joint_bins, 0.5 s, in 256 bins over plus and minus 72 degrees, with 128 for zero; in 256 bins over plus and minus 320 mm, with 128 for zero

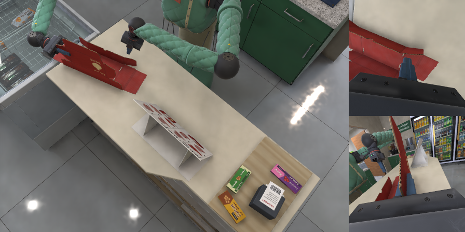R joints 77 66 -83 90 -4 72 -94, 778 -346 168, -10 100 0, 99 10 -4, 2. L joints 105 25 -98 124 -92 69 -68, 575 -104 128, 16 -22 -96, -17 95 -25, 0. Torso joints 606. Base. Camera 1377 581 1499, -39 -18 -90, -51 86 5

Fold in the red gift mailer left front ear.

128 128 128 128 128 128 128 0 123 133 127 139 114 121 145 0 128 128 128 128
